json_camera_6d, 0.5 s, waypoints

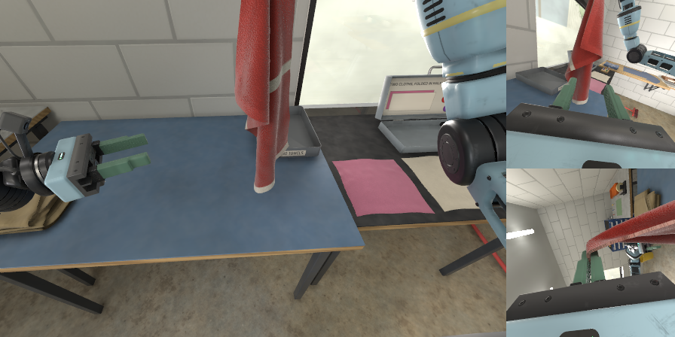R 38 -318 235, -100 1 9, 7 69 72, 4. L -202 -34 367, 91 -30 29, 42 64 -65, 50. Base. Head -4 45. Camera 1337, 0 -71 -71
{"right": {"position": [0.038, -0.318, 0.235], "rotation": [0.056, -0.724, 0.688, 0.072, 0.690, 0.720], "gripper": 0.004}, "left": {"position": [-0.202, -0.034, 0.367], "rotation": [-0.009, -0.710, -0.704, 0.421, 0.636, -0.647], "gripper": 0.050}, "base": [0.000, 0.000, 0.000], "head": [-0.070, 0.785]}

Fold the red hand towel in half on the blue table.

{"right": {"position": [0.038, -0.318, 0.235], "rotation": [0.056, -0.725, 0.687, 0.071, 0.689, 0.721], "gripper": 0.006}, "left": {"position": [-0.202, -0.034, 0.367], "rotation": [-0.009, -0.710, -0.704, 0.421, 0.636, -0.647], "gripper": 0.050}, "base": [0.000, 0.000, 0.000], "head": [-0.070, 0.785]}
